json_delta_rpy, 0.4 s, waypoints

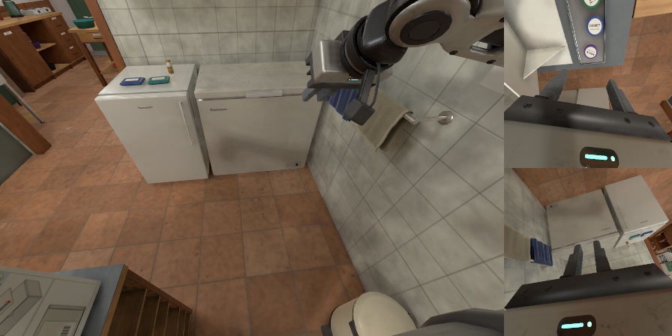R 461 -203 373, 68 7 -73, 0 100 9, 22. L 218 637 258, 19 -8 -98, 40 92 0, 74. Base. Head -10 46. Camera 119 -14 540, 68 -12 -72, -17 -98 0

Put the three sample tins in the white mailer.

{"right": {"position": {"x": -0.1, "y": 0.1, "z": 0.0}, "rotation": {"roll": -0.1, "pitch": -0.1, "yaw": -0.2}}, "left": {"position": {"x": -57.9, "y": 14.0, "z": -109.2}, "rotation": {"roll": -0.1, "pitch": 0.3, "yaw": -18.8}}, "base": {"forward": 0.3, "left": 0.0, "turn_left": 0.0}}
